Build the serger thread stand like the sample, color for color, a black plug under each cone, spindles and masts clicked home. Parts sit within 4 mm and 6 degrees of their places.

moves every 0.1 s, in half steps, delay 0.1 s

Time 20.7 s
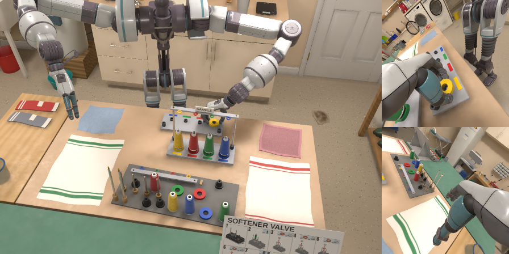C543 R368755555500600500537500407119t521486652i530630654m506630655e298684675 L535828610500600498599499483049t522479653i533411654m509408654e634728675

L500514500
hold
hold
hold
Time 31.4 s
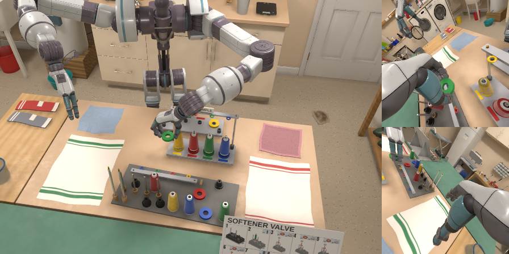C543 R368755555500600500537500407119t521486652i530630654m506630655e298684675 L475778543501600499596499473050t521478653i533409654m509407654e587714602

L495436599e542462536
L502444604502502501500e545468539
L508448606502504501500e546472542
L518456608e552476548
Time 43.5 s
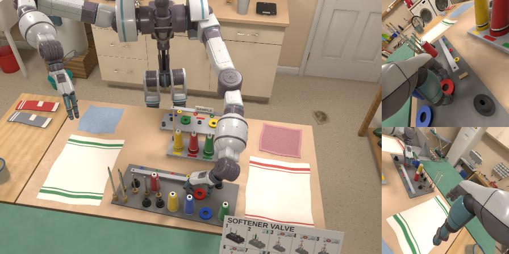C543 R368755555500600500537500407119t521486652i530630654m506630655e298684675 L512831492500600500597500476050t521481653i534411655m509408655e549748587

L499466502e525474501
L497438512e557456507
L492416525e580446516
L488406542e593444526
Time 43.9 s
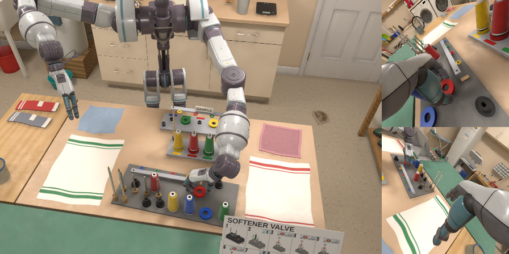C543 R367755555500600500537500407119t521486652i530630654m506630655e298684675 L512822494500600500597500476049t522481653i534412655m509409655e560740589

L483404554502498501500e591444531
L480406561e585446535
L477410564e575448534
L476410566e568450535
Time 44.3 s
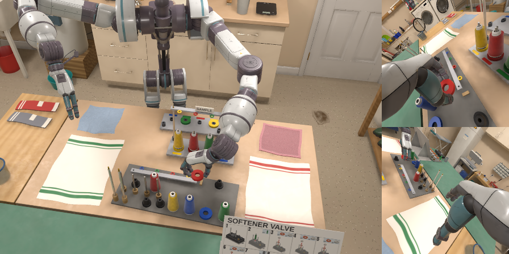C543 R368755555500600500537500407119t521486652i530630654m506630655e298684675 L508802505501600500597499477049t522481653i534412655m509409655e577728596

L475412570501498503500e560452534
L476412572e554454536
L478414573e548454536
L479416576e544458535
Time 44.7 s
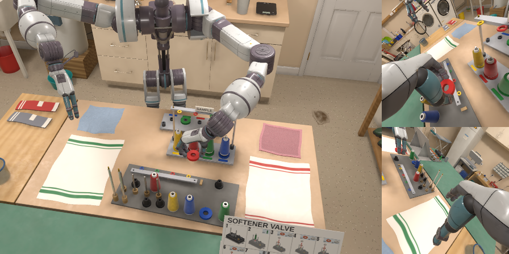C543 R368754555500600500537500407119t521486652i530630654m506630655e298684675 L504786518501600499598499478049t522481653i534412655m509409655e587720602

L481418576e544458536
L484420580e543460538
L486422580502498501500e540462539
L489422584e540464541
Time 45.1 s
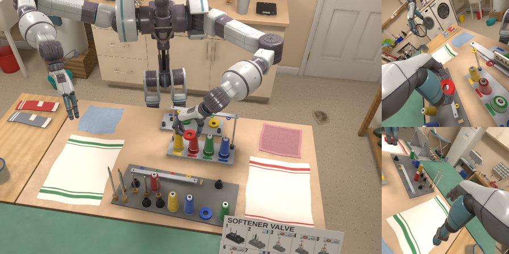C543 R368755555500600500537500407119t521486652i530630654m506630655e298684675 L499768536501600499598499478049t522481653i534412655m509409655e598709612

L492426587e539464543
L496432593e542468547
L499436594501498503500e542472551
L507444597e543476555
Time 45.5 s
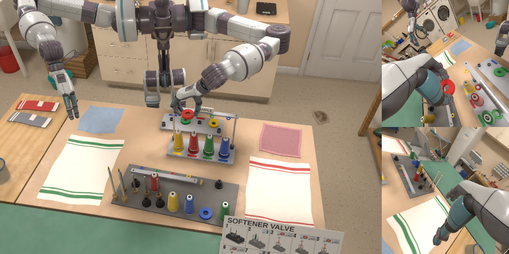C543 R367755555500600500537500407119t521486652i530630654m506630655e298684675 L498753554501600499598499479049t522481653i534412655m509409655e607702621

L512450601e545480561
L521462605504500501500e547490566
L527474605e551498574
L536492605502498501500e551504582
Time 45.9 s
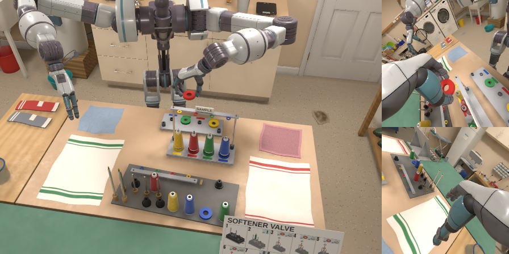C543 R368755555500600500537500407119t521486652i530630654m506630655e298683675 L501744576500600499598500480049t522481653i534412655m509409655e617699636

L540514602e551516584
L538540594e548530581
L534562582e543536577
L529584567e534538567
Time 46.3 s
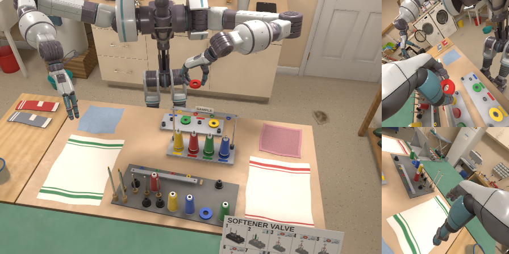C543 R368755555500600500537500407119t521486652i530630654m506630655e298684675 L508747594500600499598500481049t522481653i534412655m509409655e625702649

L524594554503498499500
L517604543
L514606536
L511608528e511536526
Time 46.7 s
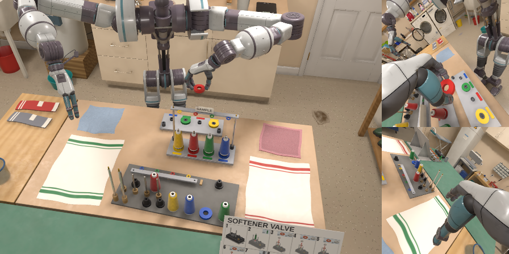C543 R368754555500600500537500407119t521486652i530630654m506630655e298684675 L513766606500600500598500482049t522481653i534412655m509409655e630710661

L508610523e510532519
L508612518500498500500e505534510
L505614515e501536503
L505612509e499534497
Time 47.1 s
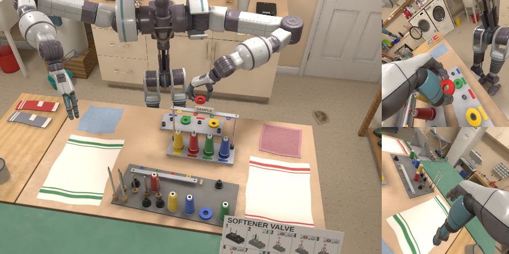C543 R368755555500600500537500407119t521486652i530630654m506630655e298684675 L515792612500600501599500483049t522481653i534412655m509409655e632720664

L503610508e497534492
L502610507e496538488
L501600503e495534485
L502576501e494524487
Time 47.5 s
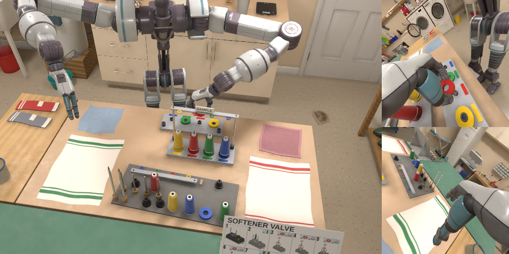C543 R368755555500600500537500407119t521486652i530630654m506630655e298683675 L515815613500600501599500483049t522481653i534412655m509409655e631727662

L502548501
L499522502
hold
hold
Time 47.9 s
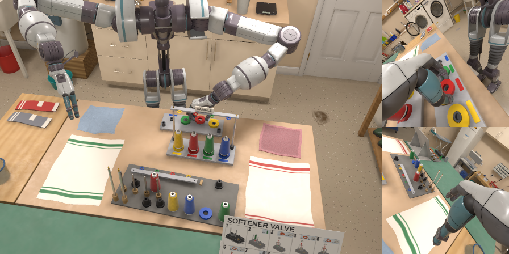C543 R368754555500600500537500407119t521486652i530630654m506630655e298684675 L515824613500600500599500483049t522481653i534412655m509409655e630730660

hold
L498502499501500498500
L496504500503500497500
L496504500
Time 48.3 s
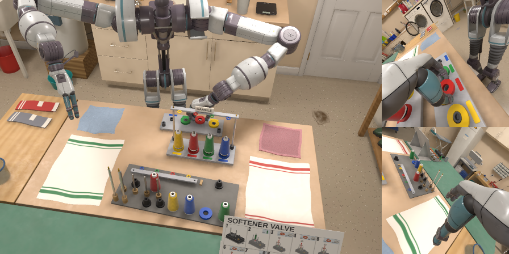C543 R368754555500600500537500407119t521486652i530630654m506630655e298684675 L515824613501600501599499483049t522481653i534412655m509409655e629730659

L498504499
L500508500
L500514500
L499520502
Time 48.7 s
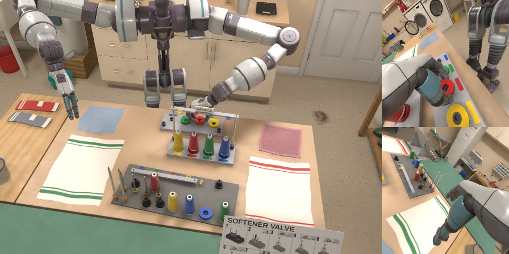C543 R368755555500600500537500407119t521486652i530630654m506630655e298684675 L515826613501600502599499483049t522481653i534412655m509409655e629731658

L499522502
L500514500
hold
hold
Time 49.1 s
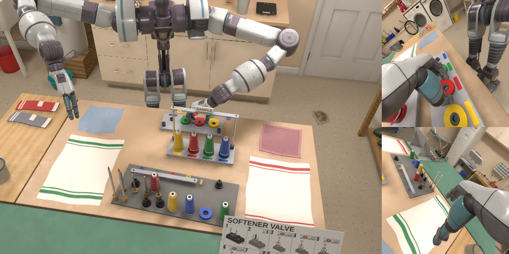C543 R368755555500600500537500407119t521486652i530630654m506630655e298684675 L515829613501600502599499483049t522481653i534412655m509409655e629732658

hold
Lt500494499i500503499m500503499
Lt500501500i500501500m500501500
Li500499500m500499500
hold
Lt501500500i500498500m500498500
Lt500501500i500498500m500498500
Lt500504500i500495500m500494500
Lt500505500i500491500m500490500
Lt500503500i500492500m500490500
